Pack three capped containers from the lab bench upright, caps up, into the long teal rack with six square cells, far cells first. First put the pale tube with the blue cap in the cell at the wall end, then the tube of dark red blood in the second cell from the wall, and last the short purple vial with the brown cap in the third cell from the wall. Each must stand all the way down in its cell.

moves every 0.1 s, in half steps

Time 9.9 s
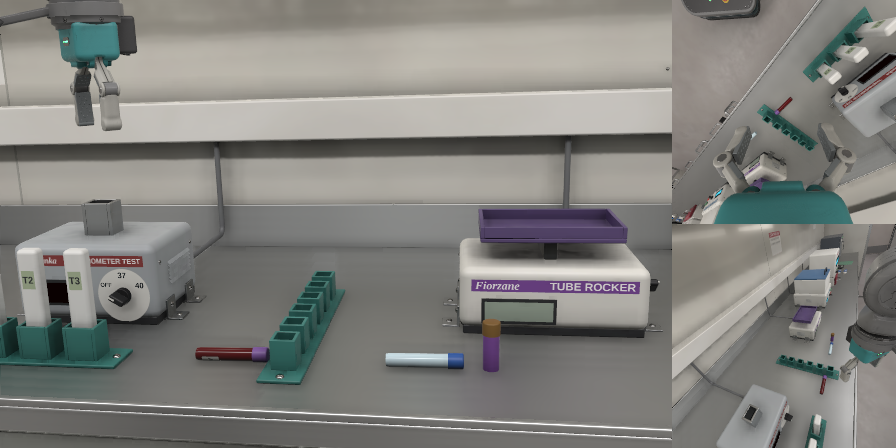C513 R438517430500600499442500581070e432468407

R500500500500500500470
R507500501501494502500
R521500500499486503500
R538500503498474505500
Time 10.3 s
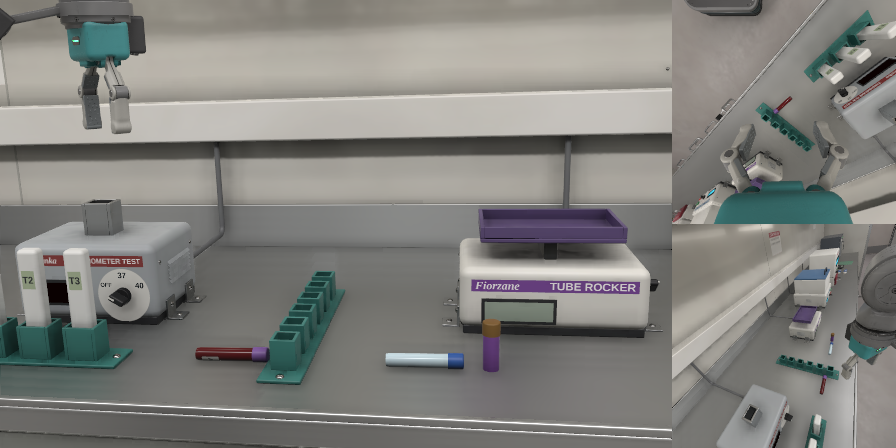C513 R441517430498600499436500577058e434468407

R550500505498464510500
R564498505499452512500
R577498504503442514500
R587496506507436517500
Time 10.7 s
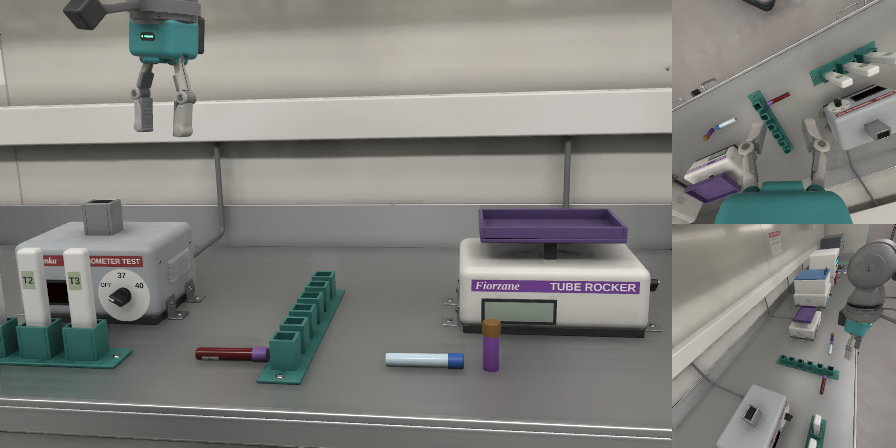C513 R456516431488599498412490547040e450468409

R592496508508432516500
R592496508511430517500
R590494507516430517500
R590494507519430515500
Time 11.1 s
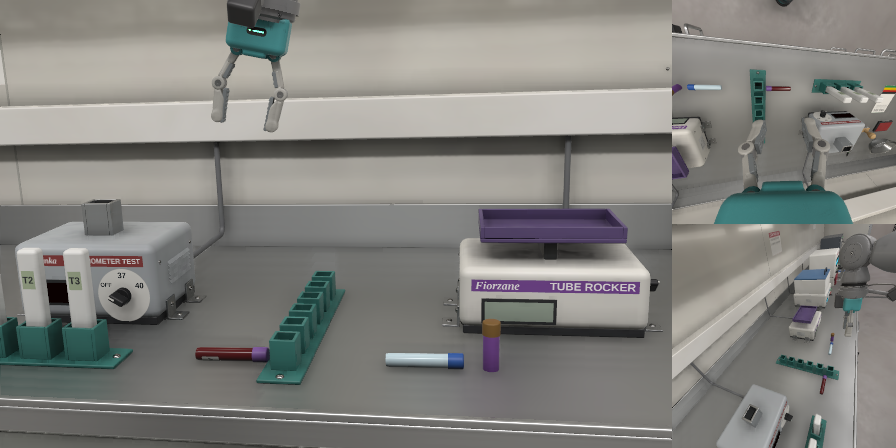C513 R477515433476597499403476495040e473468412

R587492506522430516500
R588492508524432515500
R588492508525432514500
R585492507529432512500
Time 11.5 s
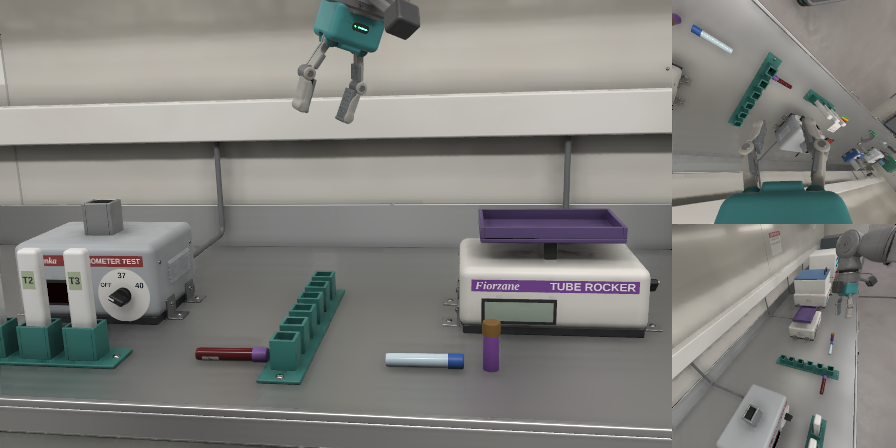C513 R496514434464593502423472443040e496468413

R582490506532434513500
R582490506532438510500
R580490505532440510500
R568490505531446506500
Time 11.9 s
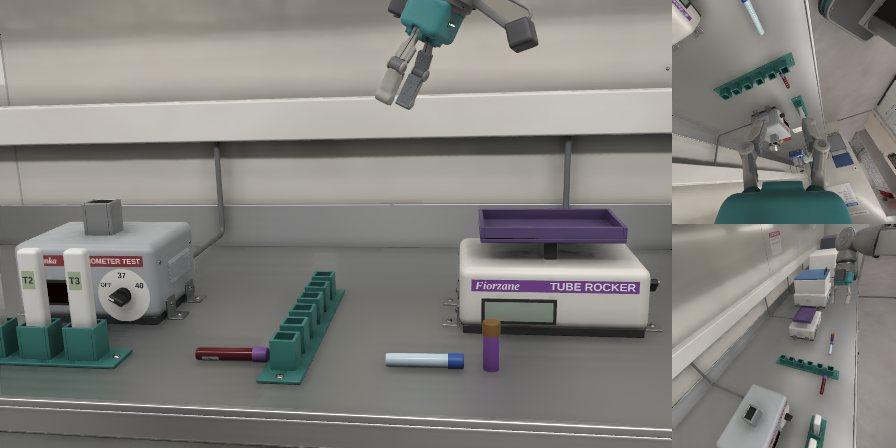C513 R514512435455589506460486410040e517468414

R555492505528456506500
R543494504521466505500
R531496504515476503500
R519498501510486502500
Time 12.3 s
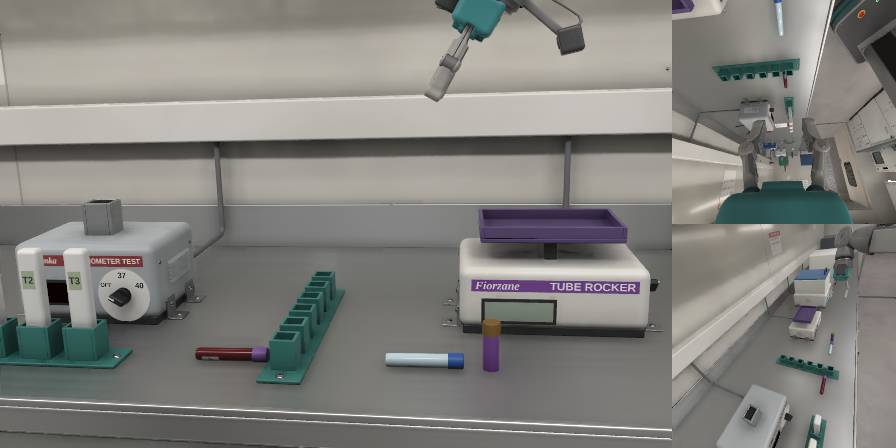C513 R523510436451587508482499402040e529468415

R506498499
hold
hold
hold
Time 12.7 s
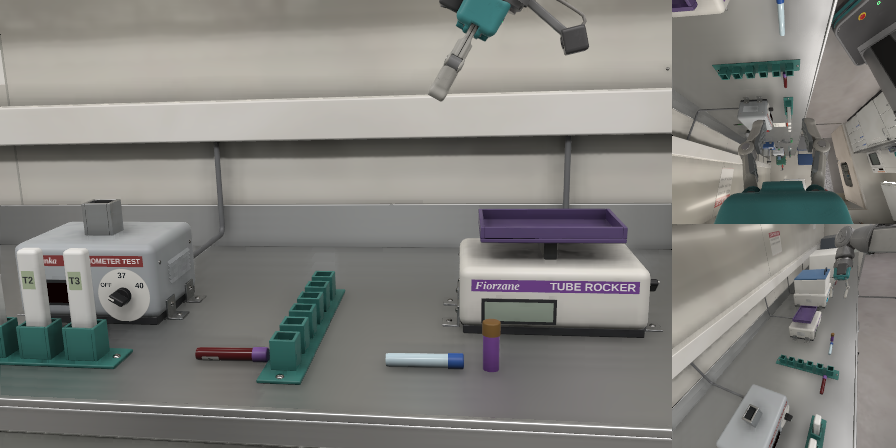C513 R523510436451586509483500401040e530468414

R500502500
R500510500e500510500
R500520500e500520500
R500530500e500530500
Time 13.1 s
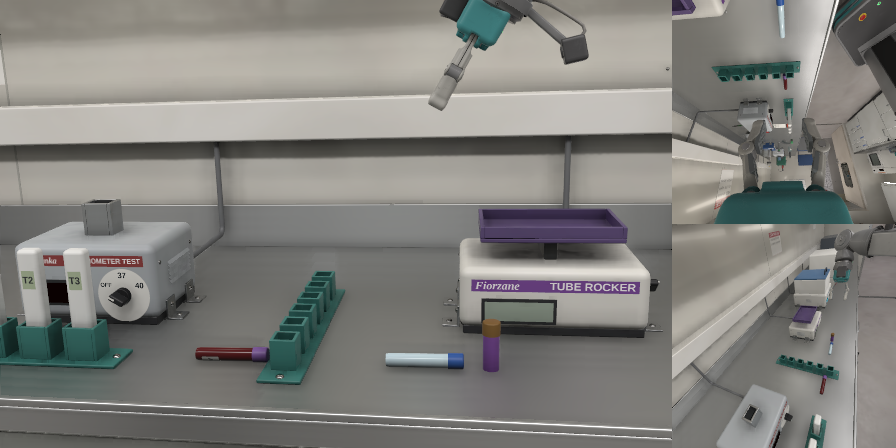C513 R523513436451587509483500401040e530470414

R500538500e500538500
R500546500e498542501
R500554500e494544501
R500556500e494544501
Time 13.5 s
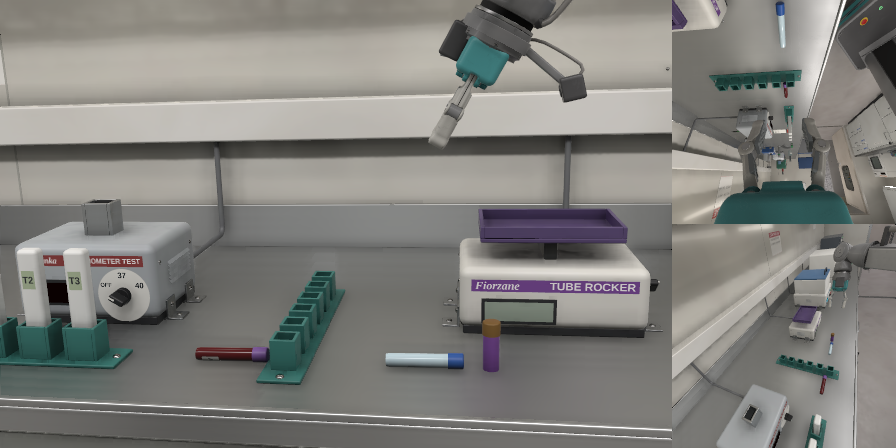C513 R523523436452587508483500401040e530479415

R499554498e496544500
R499552498e498544501
R500554500e498544501
R500554500e498542501
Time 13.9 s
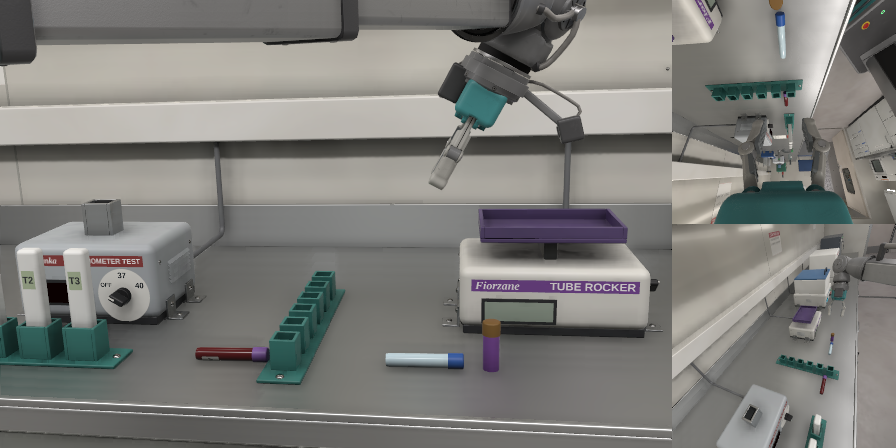C513 R523533436452587508483500401040e529489415

R500552500e500544500
R500552500e500544500
R500552500e500544500
R500554500e498544501
